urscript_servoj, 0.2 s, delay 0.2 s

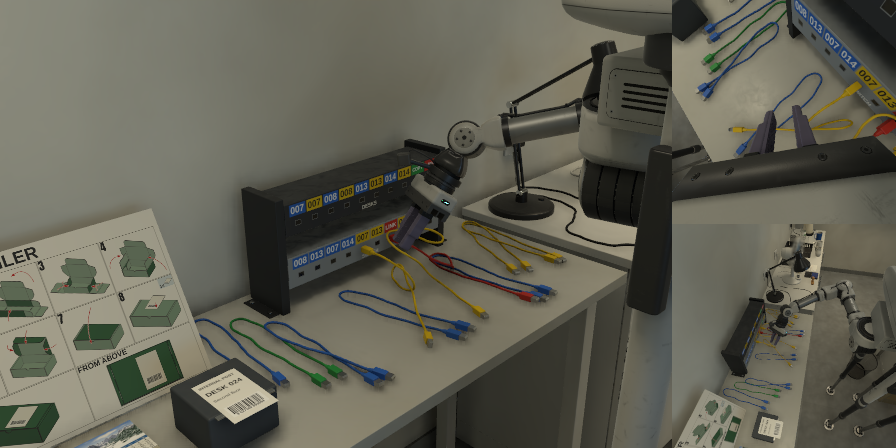R joints 79 95 -102 115 113 -48 -41, 701 -60 905, 24 52 -82, 91 -42 0, 24. Torso joints 664. Camera -183 848 1457, 71 -60 -38, -65 -76 -3
servoj([1.3853, 1.6659, -1.7824, 2.0033, 1.9641, -0.8409, -0.7157])
rq_move(199)
set_torso([0.664])

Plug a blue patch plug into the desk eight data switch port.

servoj([1.3167, 1.5723, -1.7184, 1.9057, 2.0939, -1.1716, -1.2161])
